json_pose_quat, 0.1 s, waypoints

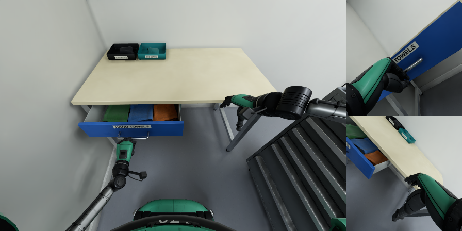R 451 -232 900, 8 2 -100, 95 30 8, 96, tips 15 -12 123, 21 106 124, 4 106 125, -13 107 122, -28 105 102. L 446 216 678, 71 2 -70, -70 0 -71, 0, tips 15 -38 124, 21 -48 125, 4 -42 121, -12 -47 120, -27 -53 110. Base. Head 0 44. Camera 130 1 1297, 63 0 -77, 0 -100 0
{"right": {"position": [0.451, -0.232, 0.900], "rotation": [0.026, 0.590, 0.807, 0.032], "gripper": 0.096, "thumb": [0.015, -0.012, 0.123], "index": [0.021, 0.106, 0.124], "middle": [0.004, 0.106, 0.125], "ring": [-0.013, 0.107, 0.122], "little": [-0.028, 0.105, 0.102]}, "left": {"position": [0.446, 0.216, 0.678], "rotation": [0.281, -0.656, 0.648, -0.267], "gripper": 0.000, "thumb": [0.015, -0.038, 0.124], "index": [0.021, -0.048, 0.125], "middle": [0.004, -0.042, 0.121], "ring": [-0.012, -0.047, 0.120], "little": [-0.027, -0.053, 0.110]}, "base": [0.000, 0.000, 0.000], "head": [0.002, 0.768]}

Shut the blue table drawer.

{"right": {"position": [0.453, -0.232, 0.900], "rotation": [0.023, 0.585, 0.810, 0.031], "thumb": [0.015, -0.013, 0.123], "little": [-0.028, 0.105, 0.103]}, "left": {"position": [0.467, 0.216, 0.678], "rotation": [0.279, -0.649, 0.655, -0.268], "thumb": [0.015, -0.045, 0.123], "index": [0.021, -0.050, 0.125], "middle": [0.004, -0.050, 0.125], "ring": [-0.013, -0.051, 0.121]}, "base": [0.000, 0.001, 0.000], "head": [-0.015, 0.766]}
